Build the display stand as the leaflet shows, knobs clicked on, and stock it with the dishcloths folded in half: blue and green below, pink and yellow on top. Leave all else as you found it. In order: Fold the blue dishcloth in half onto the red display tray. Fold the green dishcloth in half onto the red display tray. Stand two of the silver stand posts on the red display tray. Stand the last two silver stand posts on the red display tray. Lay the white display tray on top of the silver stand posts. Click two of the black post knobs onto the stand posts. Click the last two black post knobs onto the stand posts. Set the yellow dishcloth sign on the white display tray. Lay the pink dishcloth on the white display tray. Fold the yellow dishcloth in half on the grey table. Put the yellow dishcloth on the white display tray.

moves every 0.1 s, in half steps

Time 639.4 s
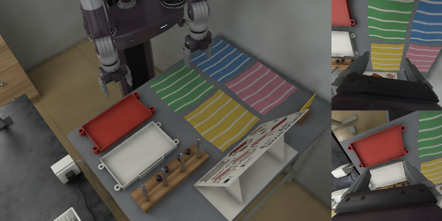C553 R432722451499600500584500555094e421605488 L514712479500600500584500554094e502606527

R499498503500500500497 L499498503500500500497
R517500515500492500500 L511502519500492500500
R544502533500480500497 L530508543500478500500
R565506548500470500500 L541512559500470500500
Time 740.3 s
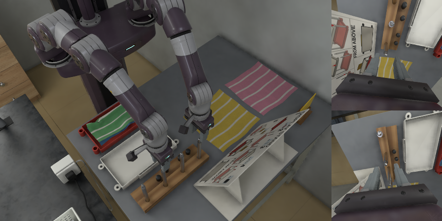C553 R475730370500600500435500576041e433637414 L510728399500600500435500576041e489628449

R501528497 L505524504
R501538497500502500500 L505534504
R501540497 L502536503
R498542501 L499538503
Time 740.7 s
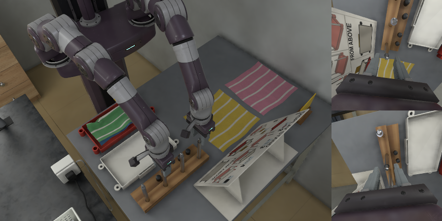C553 R476738369499600500435499576041e434643412 L511736399500600500435500576041e490632448

R497542502499500498500 L498540504
R499544503e504534492 L498544504
R500546500e507538493 L498548504
R498552501 L498552501
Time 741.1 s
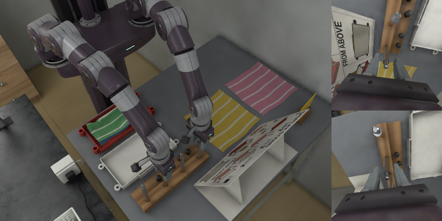C553 R476748369500600500435500576041e435650411 L511746399500600500435500576041e491640446

R498550501 L498550501
R498528501 L498530501
hold
R498498504
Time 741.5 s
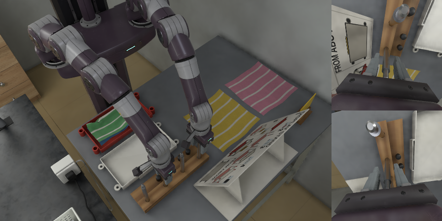C553 R476754369500600500435500576041e435656411 L511752399500600500435500576041e491646445

hold
hold
hold
hold
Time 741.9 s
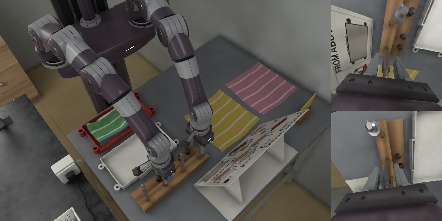C553 R476754369500600500435500576041e435656411 L511752399500600500435500576041e491646445

R496498501
hold
hold
hold
R499498503500500500488 L499498503500500500488
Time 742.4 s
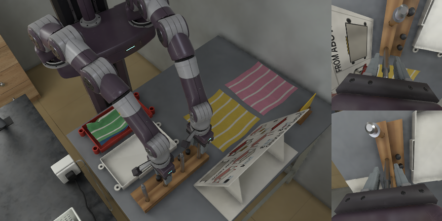C553 R475754369500600500435500576041e435656411 L511752399500600500435500576041e491646445

L500498500
hold
hold
hold
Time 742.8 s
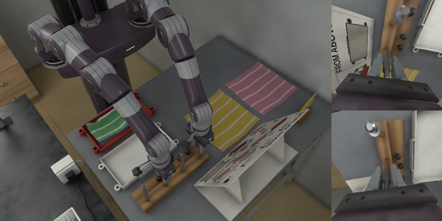C553 R475754369500600500435500576029e435656411 L511752399500600500435500576029e491646445

R497498502500500500489 L499498503500500500489
hold
hold
hold
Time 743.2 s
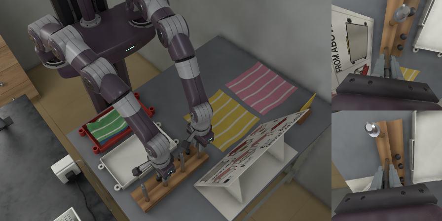C553 R475754369500600500435500576018e435656411 L511752399500600500435500576018e491646445

R498496501500500500482 L498498501500500500482
hold
hold
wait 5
R498498504 L497498502
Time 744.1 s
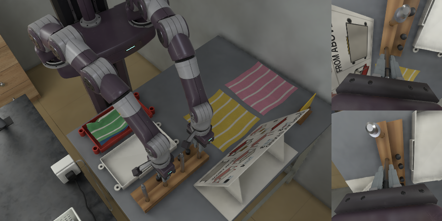C553 R475754369500600500435500576015e435656411 L511752399500600500435500576015e491647445

hold
hold
hold
R497488502 L498490504
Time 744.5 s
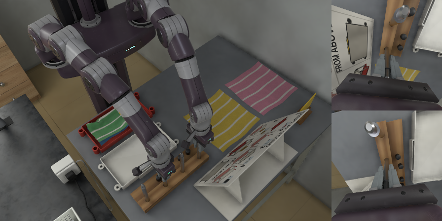C553 R475754369500600500435500576015e435656411 L511752399500600500435500576015e491646445

R497480502 L498480504
R498470504 L499472503
R498466504 L498466501
R498456504 L497454502
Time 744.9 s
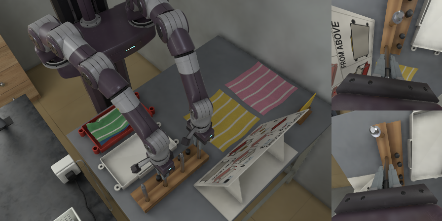C553 R475748369500600500435500576015e435651411 L511746399500600500435500576015e491642446

R497448502 L497448502
R490450510 L492450510
R484458519 L486458519
R475470527 L479468529
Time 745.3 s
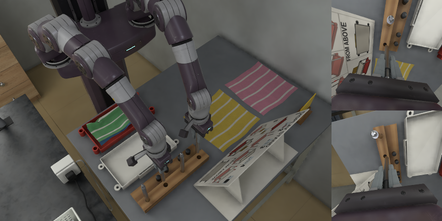C553 R473739371500600500435500576015e434641412 L509737401500600500435500576015e489633448

R468478534 L473478535
R460488537 L468486542
R453494537 L463494548
R441498541 L457498554
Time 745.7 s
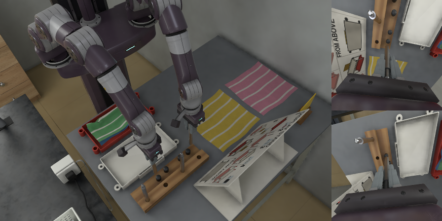C553 R465737379500600500435500576015e430631415 L502735410500600500435500576015e486624451

R430498543 L452498560
R418498547 L446498569
R411500547 L440498575
R407500548 L438498579
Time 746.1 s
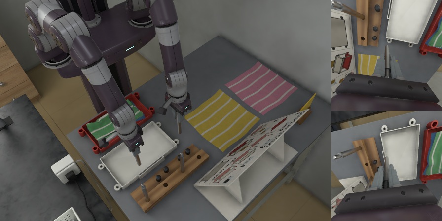C553 R448737388501600500435501576015e423621418 L491735425500600499435501576015e481616455

R402500548 L436500580
R399500548 L436500580e471476510
R401502547 L438500579e469480507
R404502544 L439500577
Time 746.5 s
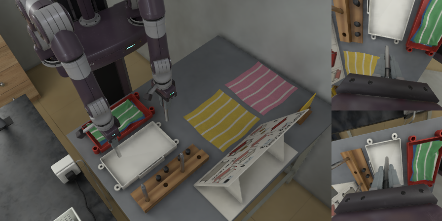C553 R427737398501600500435500576015e413614419 L477735441500600499435500576015e475611458

R407502545499502503500 L442502574
R415502542 L447500568
R422502539 L453500562
R433502534 L459500553
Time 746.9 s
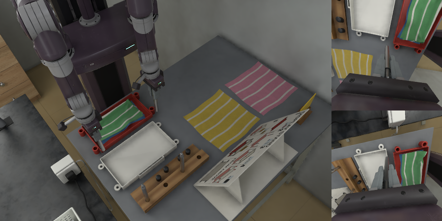C553 R410738407500600500436500577015e404611420 L466736455500600500435500576015e467609460

R443502530 L465502544
R455508524 L472508537
R465516519 L478516532
R471524518 L482522527500500500500
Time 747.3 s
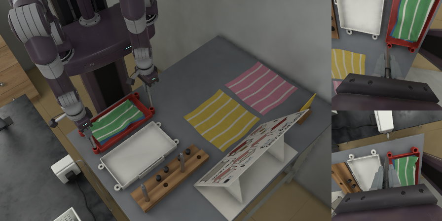C553 R401740412500600500436500577015e399612418 L461739462500600500435500576015e462611461

R477526516e472530537 L486526522e483534451
R487516509 L492516513e489524456
L496506508e496512483
Le500502500
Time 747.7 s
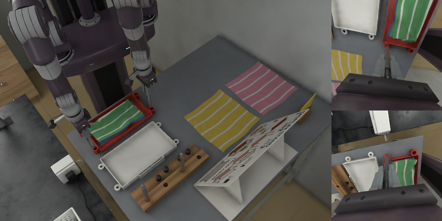C553 R398744413500600500436500577015e395616422 L459742464500600500435500576015e459616455

R501498504
hold
R499498503
hold
R501498502
hold
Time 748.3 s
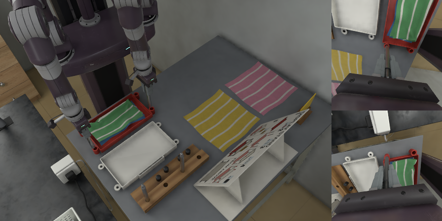C553 R398744413500600500436500577015e395616422 L459742464500600500435500576015e460616455

hold
hold
R502504503 L502506503
R503510505 L503514505
R503512505 L503518505
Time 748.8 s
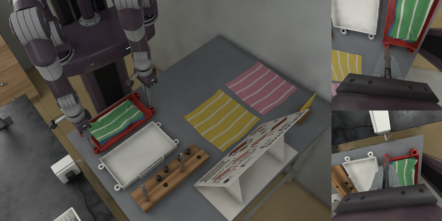C553 R399745413500600500436500577015e396618422 L459743465500600500435500576015e460618454

R503512505 L502516503
L501510502
hold
hold
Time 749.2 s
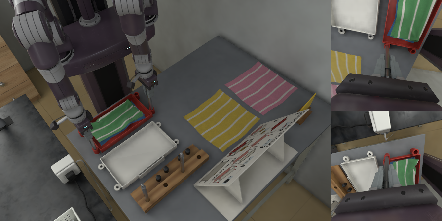C553 R399747413500600500436500577015e397619421 L460746465500600500435500576015e460621453

R501498504
hold
R499498503
R498500504
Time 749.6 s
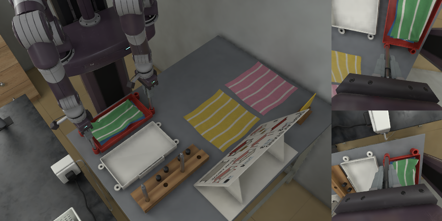C553 R399747414500600500436500577015e397619421 L460746465500600500435500576015e460620453

L499500503
R499502503 L499502503
R499502503 L499504503
R499504503 L501504502
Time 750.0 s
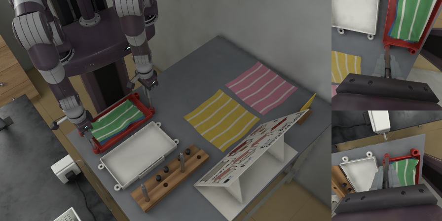C553 R399748414500600500436500577015e397620421 L460747465500600500435500576015e460621452

R499506503 L501506502
R499508503 L499508503
hold
hold
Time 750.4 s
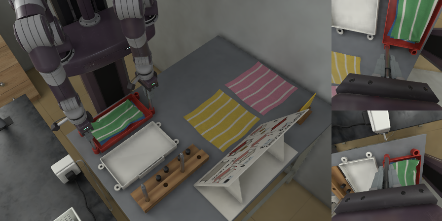C553 R399749414500600500436500577015e397622420 L460748465500600500435500576015e460623451

hold
R501506502 L499506503
R501514502 L499514503
R501516502e507518485 L501516502
R501514502e507514483 L501514502
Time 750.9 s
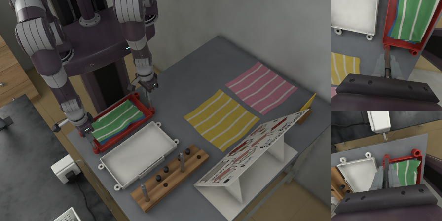C553 R399752414500600500436500577015e398624418 L460751465500600500435500576015e460626450

R499512503e505512487 L501512502
R499508503e503510491 L499510503
R499504503e503508493 L499506503
R499508503e504510495 L499504503
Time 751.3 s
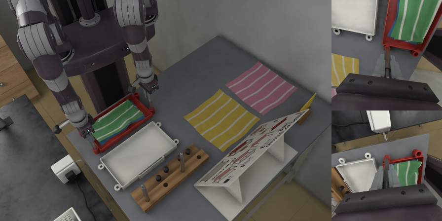C553 R399754414500600500436500577015e399626416 L460753465500600500435500576015e460628450

Re501510497
hold
hold
hold
R499510503 L498508501
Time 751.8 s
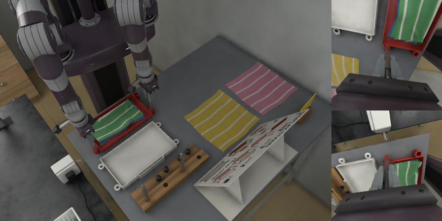C553 R399754414500600500436500577015e399626416 L460753465500600499435500576015e460628450

R499512503
R499514503 L501512502
hold
L500514500
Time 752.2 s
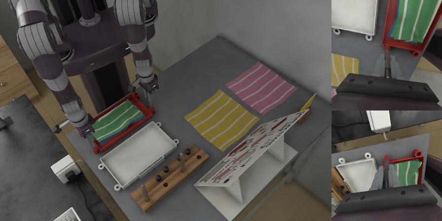C553 R399754414500600500436500577015e399626416 L460753465500600499435501576015e461628450

R500516500
hold
hold
R499510503 L501510502
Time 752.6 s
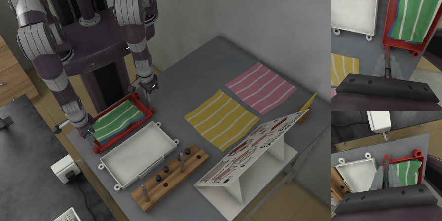C553 R399754414500600500436500577015e399626416 L460753465500600499435501576015e460628450

R499506503 L500506500
R499504503 L500502500
R498500501 L498498501
R499496503 L499494503
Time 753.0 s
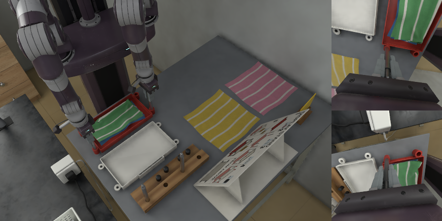C553 R399754414501600500436500577015e398626416 L460753465500600500435500576015e460628450

R499492503 L499492503
L501494502
hold
R499498503
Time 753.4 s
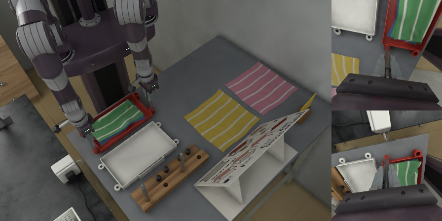C553 R399753414500600500436500577015e398625416 L460752465500600500435500576015e460627450

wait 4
L501500504
hold
hold
hold
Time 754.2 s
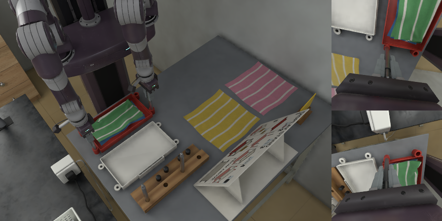C553 R399753414500600500436500577015e398625416 L460752465500600500435500576015e461627450

R501502504 L501502502
R501506504 L501506502
R501506502 L501506502
R501506502 L499506503
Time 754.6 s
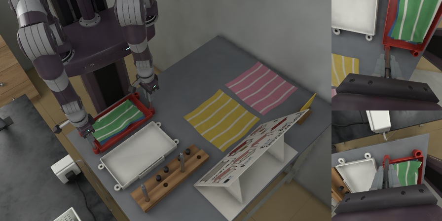C553 R399754414500600500436500577015e399626416 L460753465500600500435500576015e461628450

hold
hold
hold
R498506501500498500510 L501506502500500500510
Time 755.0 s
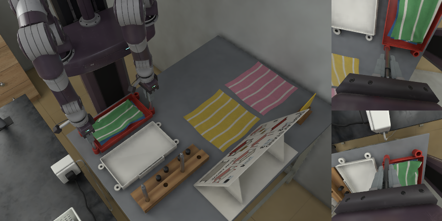C553 R399754414500600500436500577015e399626416 L460753465500600500435500576015e460628450

R499504503500500500504 L501504502500500500504
R501504502500500500518 L501504502500500500513
R500496500 L499496503
R499492503 L499494503
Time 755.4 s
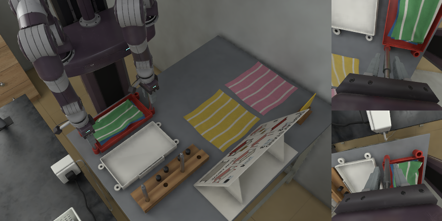C553 R399754414500600500435500576038e399626416 L460753465500600500435500576038e461628450

R499482503 L499484503
R501468502 L499468503
R501446502 L500446500
R501428502 L502428499
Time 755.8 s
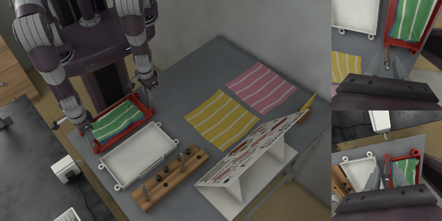C553 R399746414500600500435500576038e398620419 L460745464500600499435501576038e460621453

R501408502 L502410499500500500503
R501404502500500500500 L502404499
R499436503 L501436502
Re503478493 L501476502503500501500e501478519
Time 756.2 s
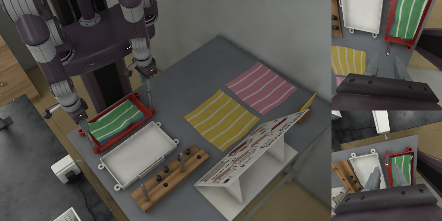C553 R399730414500600499435501576038e394604429 L460729465500600499435501576041e461603464

Re506496481 Le501498494
hold
hold
hold
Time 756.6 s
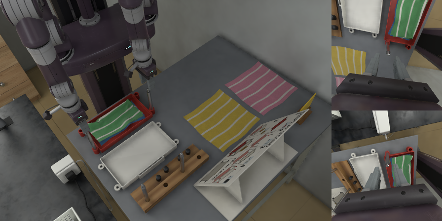C553 R399731413500600500435500576038e395604426 L460729464500600500435500576041e461603464

R501496504 L499498506
hold
hold
hold
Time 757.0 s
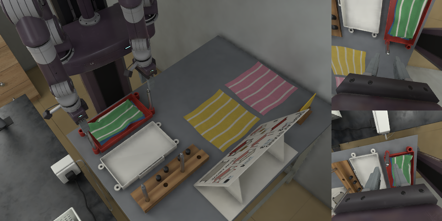C553 R399730413500600500435500576038e395604426 L460729464500600500435500576041e461603464

hold
hold
R501498502 L500498500
hold
hold
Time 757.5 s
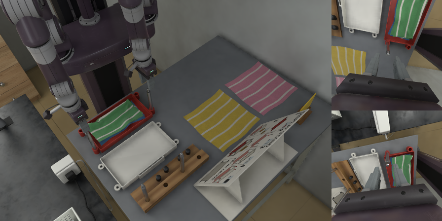C553 R400730413500600500435500576038e395604426 L460729464500600500435500576041e461603464

hold
R529498472 L515498463
R559496445 L533496424
R573496433 L542496406e529506492
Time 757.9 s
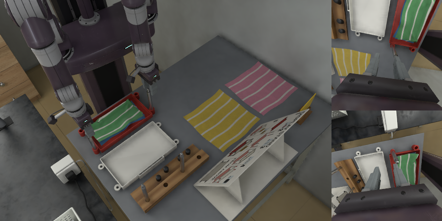C553 R407730406500600500435500576038e398605425 L464729454500600500435500576041e464603463

R571498434 L540498407e524512488
R569496438 L536496412e523516484
R564494441 L534494416e521518478
R561496443 L534496418e518520477
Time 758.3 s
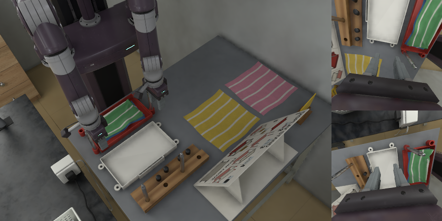C553 R421730392499600500435499576038e405609421 L472728434500600501435499576041e468606459

R561498443 L535498420e517524476
R561498443 L534498423497500499500e517528476
R559496445 L533498424e516528477
R556496447 L530498428
